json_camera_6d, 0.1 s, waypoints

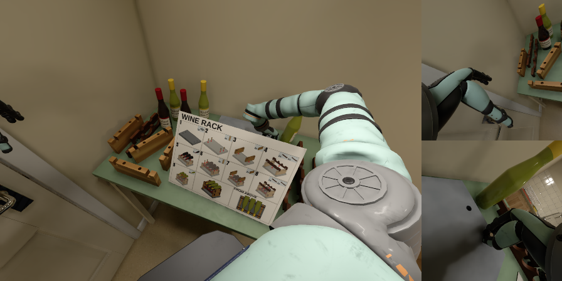R 279 13 760, 3 74 67, 100 4 -8, 4, tips 13 31 104, 20 44 105, 4 50 106. L -398 -19 309, -2 67 74, 52 64 -56, 81, tips 13 10 103, 18 -89 104, 3 -90 105. Base. Head -32 46. Camera 604, 2 -67 -74
{"right": {"position": [0.279, 0.013, 0.760], "rotation": [0.088, -0.668, 0.739, 0.996, 0.038, -0.084], "gripper": 0.004, "thumb": [0.013, 0.031, 0.104], "index": [0.020, 0.044, 0.105], "middle": [0.004, 0.050, 0.106]}, "left": {"position": [-0.398, -0.019, 0.309], "rotation": [0.852, -0.375, 0.366, 0.523, 0.639, -0.564], "gripper": 0.081, "thumb": [0.013, 0.010, 0.103], "index": [0.018, -0.089, 0.104], "middle": [0.003, -0.090, 0.105]}, "base": [0.000, 0.000, 0.000], "head": [-0.551, 0.800]}

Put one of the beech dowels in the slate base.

{"right": {"position": [0.279, 0.007, 0.754], "rotation": [0.088, -0.670, 0.737, 0.996, 0.041, -0.081], "gripper": 0.014, "thumb": [0.013, 0.024, 0.104], "index": [0.021, 0.053, 0.105], "middle": [0.004, 0.056, 0.105]}, "left": {"position": [-0.397, -0.019, 0.308], "rotation": [0.852, -0.376, 0.365, 0.523, 0.640, -0.562], "gripper": 0.081, "thumb": [0.013, 0.010, 0.103], "index": [0.018, -0.089, 0.104], "middle": [0.003, -0.090, 0.105]}, "base": [0.001, 0.000, 0.000], "head": [-0.541, 0.796]}
